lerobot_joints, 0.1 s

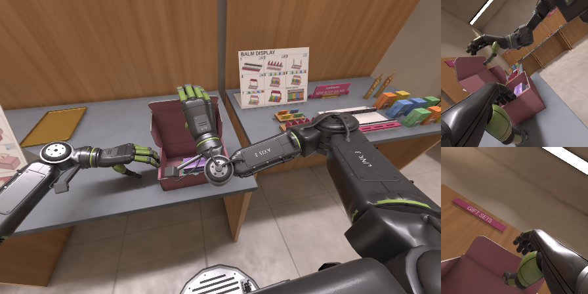R joints 83 29 -101 123 -39 -90 99, 519 -13 1116, 96 16 -21, 20 4 98, 58, tips 15 14 124, 21 93 126, 4 80 125, -12 81 122, -28 91 108. L joints 46 49 -45 87 126 -68 -73, 472 151 918, 2 -52 -85, -2 85 -52, 71, tips 15 -4 124, 21 -89 125, 4 -91 125, -12 -90 122, -27 -90 109. Torso joints 385. Base. Camera 99 -18 1356, 68 -16 -71, -23 -97 0
{"right_j1.pos": 82.6, "right_j2.pos": 28.7, "right_j3.pos": -100.9, "right_j4.pos": 123.4, "right_j5.pos": -38.8, "right_j6.pos": -90.3, "right_j7.pos": 98.7, "right_grip.pos": 60, "right_thumb_x.pos": 14.9, "right_thumb_y.pos": 14.0, "right_thumb_z.pos": 124.4, "right_index_x.pos": 21.2, "right_index_y.pos": 93.0, "right_index_z.pos": 125.5, "right_middle_x.pos": 3.8, "right_middle_y.pos": 80.1, "right_middle_z.pos": 125.4, "right_ring_x.pos": -12.4, "right_ring_y.pos": 81.0, "right_ring_z.pos": 122.0, "right_little_x.pos": -27.6, "right_little_y.pos": 90.9, "right_little_z.pos": 108.3, "left_j1.pos": 46.4, "left_j2.pos": 49.1, "left_j3.pos": -44.8, "left_j4.pos": 87.0, "left_j5.pos": 125.8, "left_j6.pos": -68.0, "left_j7.pos": -73.0, "left_grip.pos": 74, "left_thumb_x.pos": 15.0, "left_thumb_y.pos": -3.9, "left_thumb_z.pos": 124.4, "left_index_x.pos": 21.1, "left_index_y.pos": -89.0, "left_index_z.pos": 125.5, "left_middle_x.pos": 3.9, "left_middle_y.pos": -90.6, "left_middle_z.pos": 125.0, "left_ring_x.pos": -12.3, "left_ring_y.pos": -89.9, "left_ring_z.pos": 121.5, "left_little_x.pos": -27.5, "left_little_y.pos": -90.4, "left_little_z.pos": 108.8, "t1.pos": 385.1, "forward.pos": 0.0, "left.pos": 0.0, "turn_left.pos": 0.0}

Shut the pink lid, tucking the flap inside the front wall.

{"right_j1.pos": 87.4, "right_j2.pos": 26.4, "right_j3.pos": -97.1, "right_j4.pos": 125.6, "right_j5.pos": -31.8, "right_j6.pos": -92.0, "right_j7.pos": 94.5, "right_grip.pos": 43, "right_thumb_x.pos": 14.9, "right_thumb_y.pos": 17.0, "right_thumb_z.pos": 124.4, "right_index_x.pos": 21.2, "right_index_y.pos": 89.0, "right_index_z.pos": 125.5, "right_middle_x.pos": 3.8, "right_middle_y.pos": 75.1, "right_middle_z.pos": 125.4, "right_ring_x.pos": -12.4, "right_ring_y.pos": 76.0, "right_ring_z.pos": 122.0, "right_little_x.pos": -27.6, "right_little_y.pos": 82.9, "right_little_z.pos": 109.3, "left_j1.pos": 46.6, "left_j2.pos": 48.8, "left_j3.pos": -45.8, "left_j4.pos": 86.7, "left_j5.pos": 124.4, "left_j6.pos": -68.0, "left_j7.pos": -72.4, "left_grip.pos": 58, "left_thumb_x.pos": 15.0, "left_thumb_y.pos": -4.0, "left_thumb_z.pos": 124.4, "left_index_x.pos": 21.2, "left_index_y.pos": -89.3, "left_index_z.pos": 125.5, "left_middle_x.pos": 3.9, "left_middle_y.pos": -77.8, "left_middle_z.pos": 125.1, "left_ring_x.pos": -12.2, "left_ring_y.pos": -89.5, "left_ring_z.pos": 121.4, "left_little_x.pos": -28.0, "left_little_y.pos": -91.7, "left_little_z.pos": 108.3, "t1.pos": 386.0, "forward.pos": 0.0, "left.pos": 0.1, "turn_left.pos": 0.0}
